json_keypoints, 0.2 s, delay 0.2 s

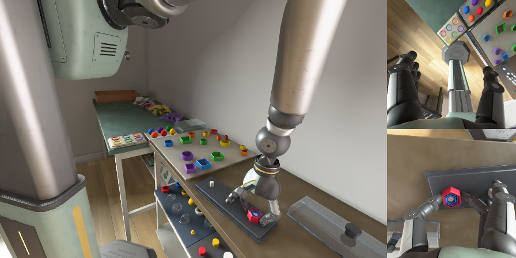R 44 -564 32, 1 1 -100, 60 80 1, 34, tips 0 -26 145, 23 81 144, 0 25 146, -23 78 145. L 395 115 441, 0 0 -100, 0 -100 0, 126, tips 0 76 145, 23 -74 147, 0 -74 147, -23 -74 147. Camera -372 -467 435, 91 21 -36, 24 -97 4
{"right": {"points": [43.3, -564.3, 152.1, 28.2, -585.0, 31.8, 60.5, -542.3, 32.4], "thumb": [0.0, -26.4, 144.5], "index": [23.0, 81.0, 144.1], "middle": [0.0, 24.8, 145.7], "ring": [-23.0, 78.1, 145.2]}, "left": {"points": [394.9, 114.6, 560.7, 394.7, 41.7, 440.6, 394.6, 187.8, 440.8], "thumb": [0.0, 75.7, 144.9], "index": [23.0, -74.0, 146.6], "middle": [0.0, -74.0, 146.6], "ring": [-23.0, -74.0, 146.6]}}

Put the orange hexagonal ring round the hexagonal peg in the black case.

{"right": {"points": [76.8, -554.6, 187.4, 55.1, -582.2, 67.0, 100.8, -525.5, 67.8], "thumb": [0.0, -36.8, 144.5], "index": [23.0, 99.7, 131.5], "middle": [0.0, 33.9, 145.8], "ring": [-23.0, 99.1, 131.9]}, "left": {"points": [394.4, 115.0, 561.0, 394.3, 41.9, 441.0, 393.9, 188.0, 440.9]}}
